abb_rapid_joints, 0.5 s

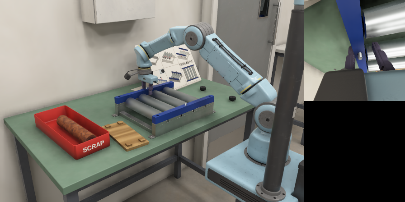R joints -11 48 -5 69 -16 75 75, 686 95 80, 0 0 -100, -100 0 0, 39. Torso joints 478. Base. Camera -399 951 589, 71 -59 -38, -64 -77 -1
MoveAbsJ [-11.3,48.0,-5.3,68.8,-16.3,74.9,74.7], vmax, fine, tool0;
g_MoveTo 39.1;
Set_torso [478.4];
Set_base [0.0,0.0,0.0];

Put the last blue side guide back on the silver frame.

MoveAbsJ [-11.3,47.4,-5.5,66.9,-17.2,77.9,73.6], vmax, fine, tool0;
g_MoveTo 44.8;
Set_base [0.0,0.2,0.0];
